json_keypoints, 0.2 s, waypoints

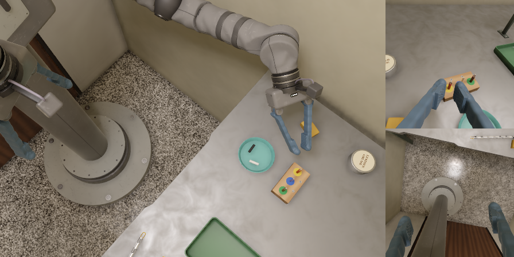R 327 -94 1173, 0 0 -100, 18 -98 0, 124. L 766 186 904, 62 -52 -58, -63 -78 3, 13. Camera 666 -147 1736, -17 27 -95, 86 51 -1
{"right": {"points": [327.0, -94.4, 1292.6, 314.0, -23.2, 1172.8, 339.6, -164.9, 1172.4]}, "left": {"points": [691.3, 248.8, 974.1, 755.3, 173.1, 904.4, 776.2, 199.0, 903.4]}}

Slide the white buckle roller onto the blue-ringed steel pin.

{"right": {"points": [327.0, -94.3, 1292.6, 314.1, -23.1, 1172.8, 339.7, -164.8, 1172.5]}, "left": {"points": [691.0, 248.9, 975.6, 754.9, 172.8, 906.4, 775.8, 198.6, 905.2]}}
